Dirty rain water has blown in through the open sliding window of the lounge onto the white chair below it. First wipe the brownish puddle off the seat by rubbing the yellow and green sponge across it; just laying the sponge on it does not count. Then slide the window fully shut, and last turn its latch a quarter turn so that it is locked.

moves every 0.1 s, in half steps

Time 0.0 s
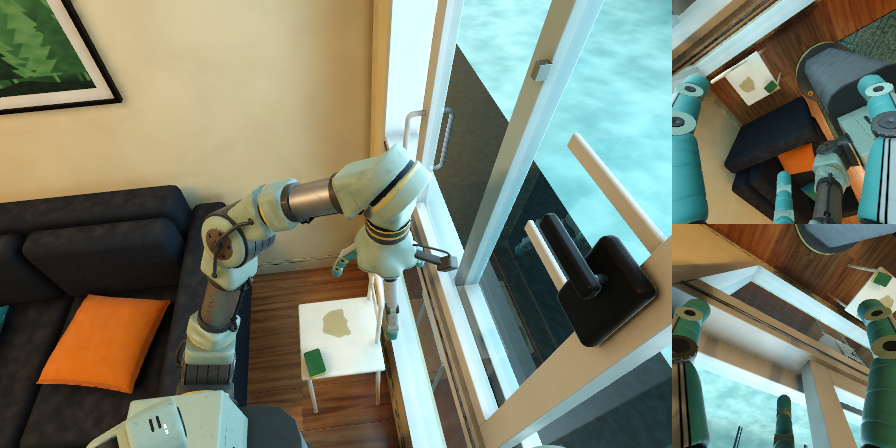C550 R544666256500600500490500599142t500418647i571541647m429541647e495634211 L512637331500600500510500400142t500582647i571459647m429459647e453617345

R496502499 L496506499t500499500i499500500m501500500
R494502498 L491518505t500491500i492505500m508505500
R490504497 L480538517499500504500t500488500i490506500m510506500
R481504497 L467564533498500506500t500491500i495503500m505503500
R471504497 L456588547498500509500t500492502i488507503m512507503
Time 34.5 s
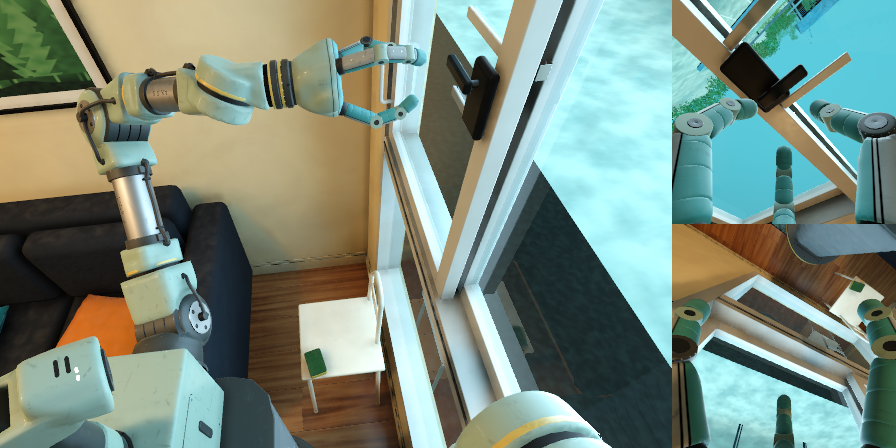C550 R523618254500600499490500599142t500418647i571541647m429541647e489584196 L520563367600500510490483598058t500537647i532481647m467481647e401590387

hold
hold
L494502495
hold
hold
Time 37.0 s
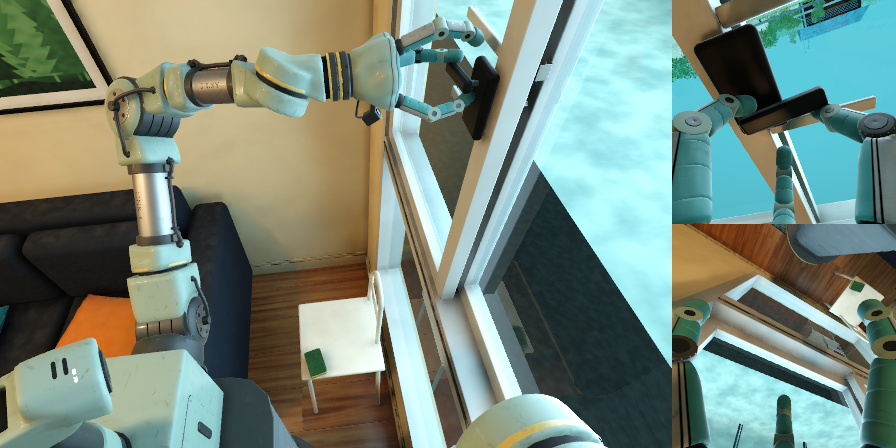C550 R523618253500600500490500599142t500418647i571541647m429541647e489584196 L538563369600499510491521597060t500536647i536483647m467481647e416586385

L500524503421500494500i495498500
L500526500420500493500i494498500
L501526496417500493500i493498499
L501528493416500492500t500502500i493497499
L501526490414500493500i492497499
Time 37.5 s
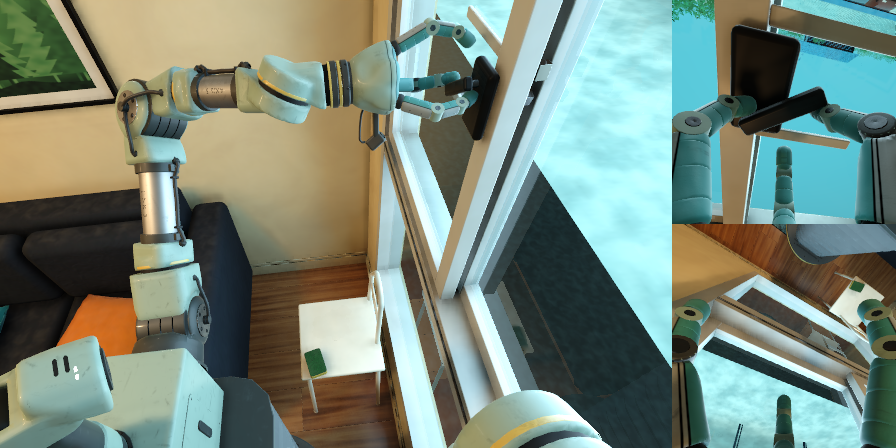C550 R523618254500600499490500599142t500418647i571541647m429541647e489584196 L538567371600500509493571570059t500536646i535482647m467481647e417589389

L500526487414500493500i492497499e516518516
L500522484416500492500t500503500i492498499
L501522483418500492500i491497499
L501520480423500493500
L501516480427500494500t500503501i491497499
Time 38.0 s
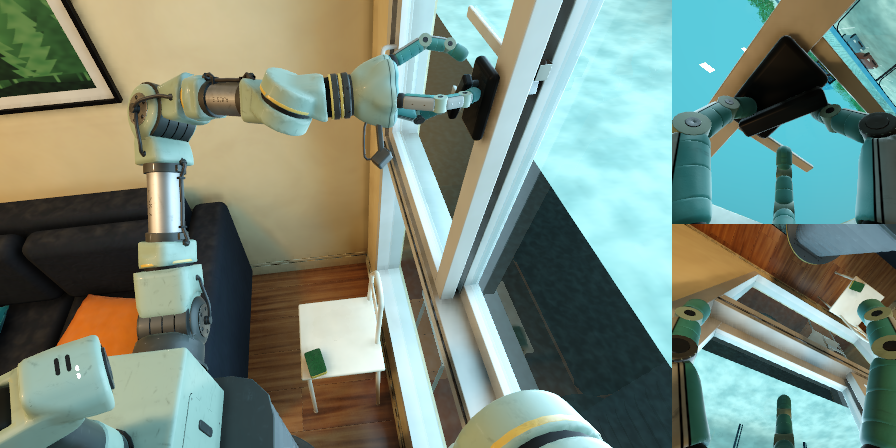C550 R523618254500600499490501599142t500418647i571541647m429541647e489584196 L538570369600500509498597526059t500536646i534482646m467481647e419593392

L501514480431500495500i490497499
L501512480437500494500
L501510480444500495500t500503501
L500508482451500496500
L500506484466500497500i490497500
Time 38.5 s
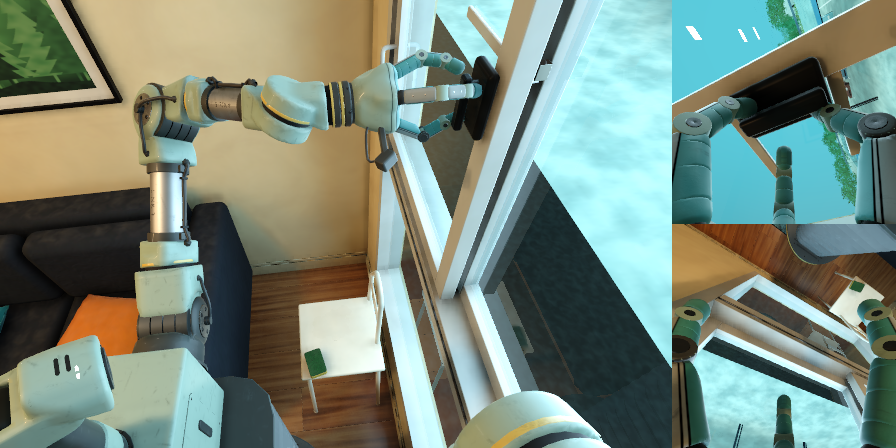C550 R523618254500600499490501599142t500418647i571541647m429541647e489584196 L538572368600500510501599490059t500536647i535482647m467481647e420594393

hold
Lt500505501i487497499
Li485496498
L501500483493500499500t500506500i484496498
Li483496498
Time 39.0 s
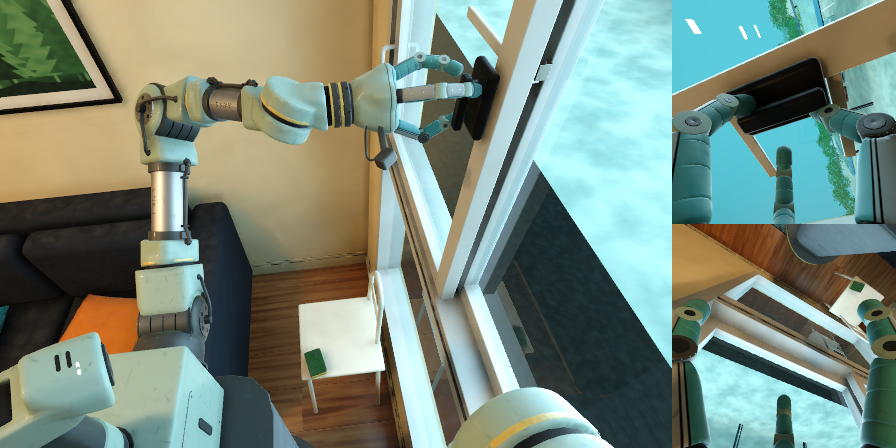C550 R523618254500600499490501599142t500418647i571541647m429541647e489584196 L538572368600500509502599486060t500535647i537482647m467481647e421594393

L501500483i483496497
Lt500507501i482496497
L501500483494500501500t500511501i485493498m497498500
L501498483506500502500t500522500i493488499m490494500
L501496483519500503500t500534498i502482499m483490500
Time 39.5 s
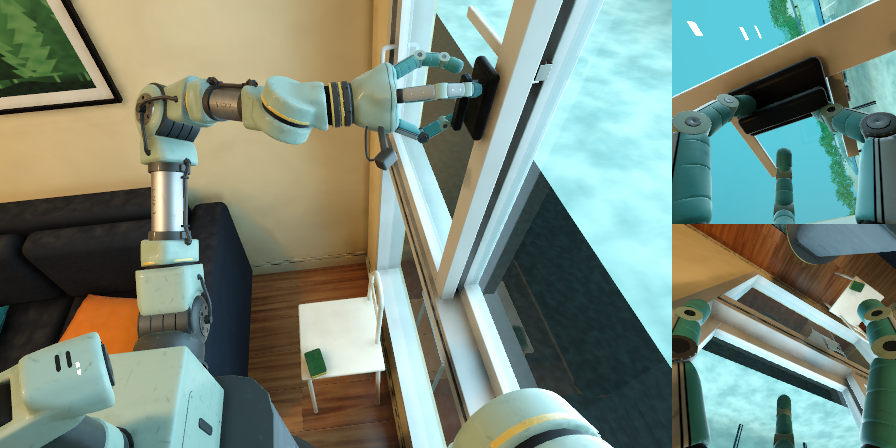C550 R523618254500600499490501599142t500418647i571541647m429541647e489584195 L538572368600499509502599489067t500540646i536480647m462478647e421594393

L500496484530500504500t500545495i513475499m478487499e504490493
L499498486536500504500t500552490i526473498m476486499
L482496493531498503500t500527496i532475496m476486499
L463500500522498502500t500504503i526491497
L440502500t500492507i514505500
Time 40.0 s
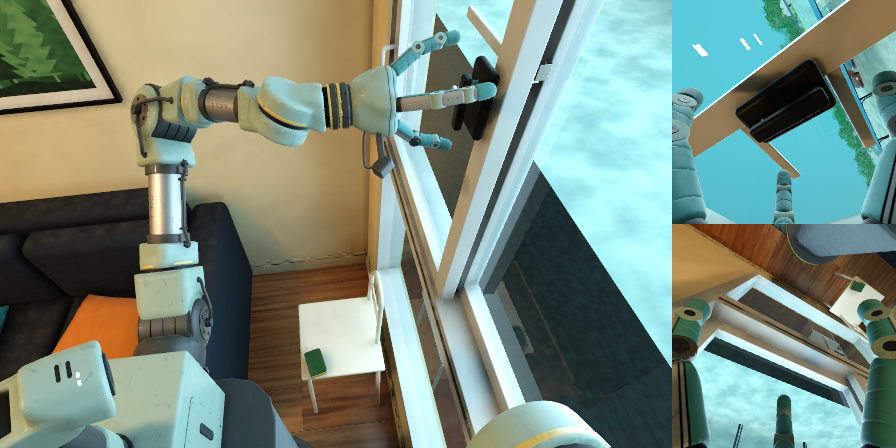C550 R524619253500600500490500599142t500418647i571541647m429541647e489584196 L537571366600500509499600509142t500589643i569448644m430459646e419593393

L425506500t500491505i505511502m498499500
R493500499 L411512491i501509502
L401520488
L395526482
L394530484502500501500e440550522
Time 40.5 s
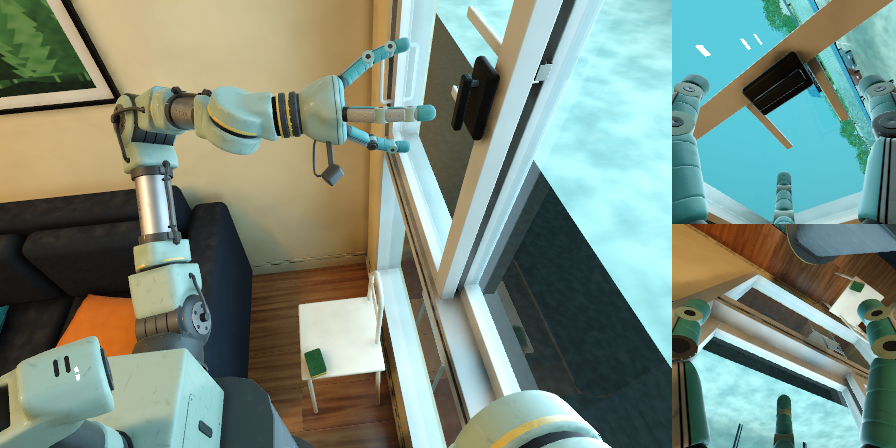C550 R523618254500600500490500599142t500418647i571541647m429541647e489583196 L519574365600499509500600510142t500582646i572459646m429459646e407599396

R498504496 L405528486e448550522
L420524490
L447516492
L470510496
hold
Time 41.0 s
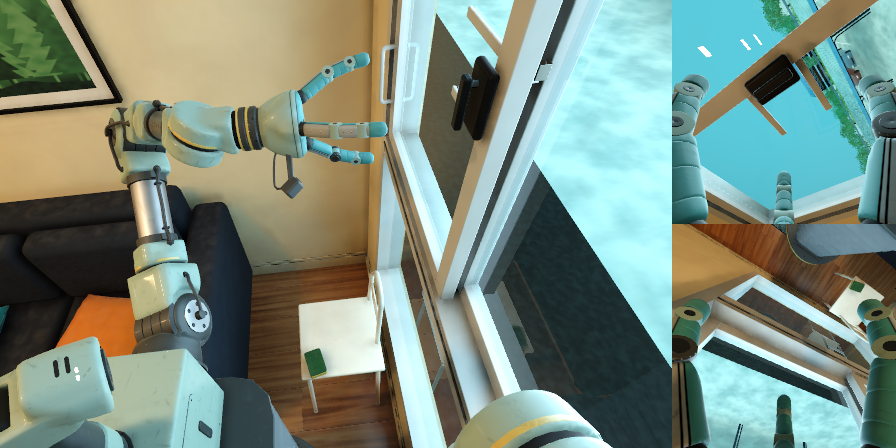C550 R523618254500600500490500599142t500418647i571541647m429541647e489584196 L507577364600500509499599510142t500582646i572459646m429459646e399608399

hold
hold
hold
hold
hold
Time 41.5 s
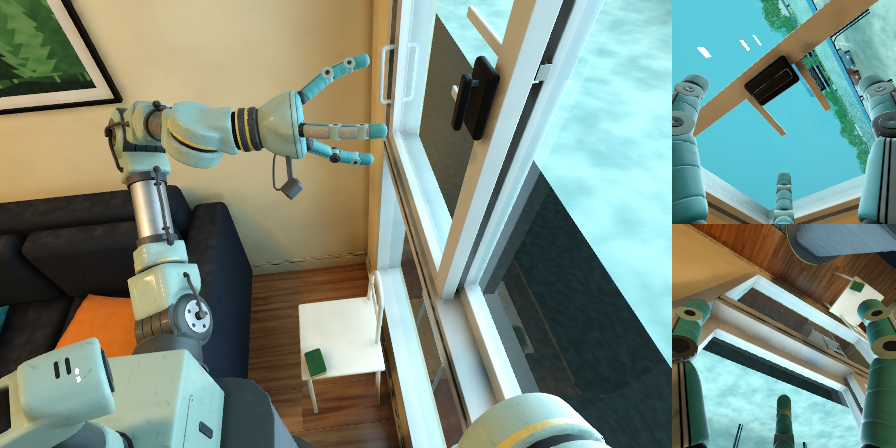C550 R523618254500600500490500599142t500418647i571541647m429541647e489584196 L507578364600500509499599510142t500582646i572459646m429459646e399608399

hold
hold
hold
hold
hold
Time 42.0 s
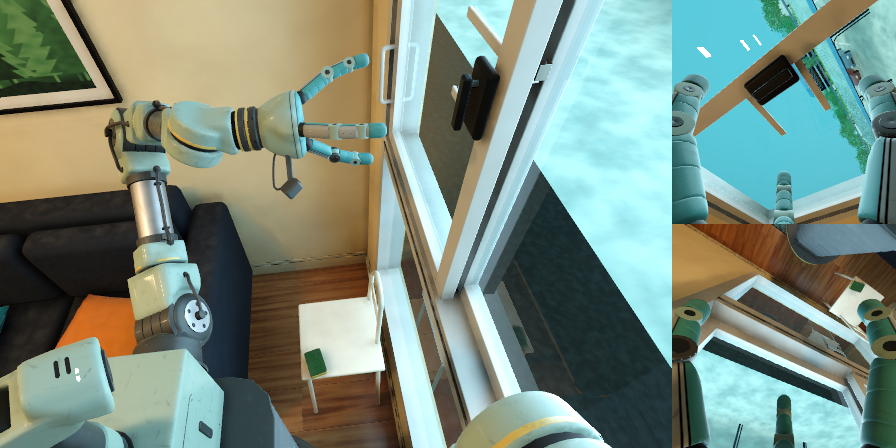C550 R523618254500600500490500599142t500418647i571541647m429541647e489584196 L507578364600500509499599510142t500582646i572459646m429459646e399608399

hold
hold
hold
hold
hold
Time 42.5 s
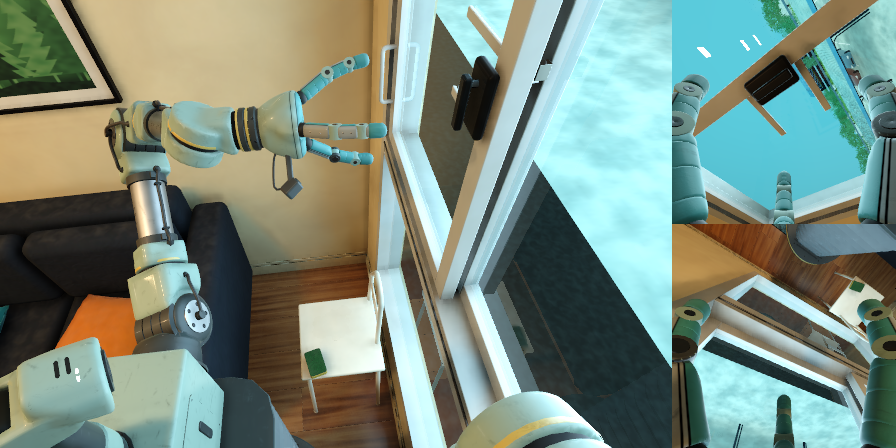C550 R523618254500600500490500599142t500418647i571541647m429541647e489584196 L506578364600500509499599510142t500582646i572459646m429459646e399608399

done
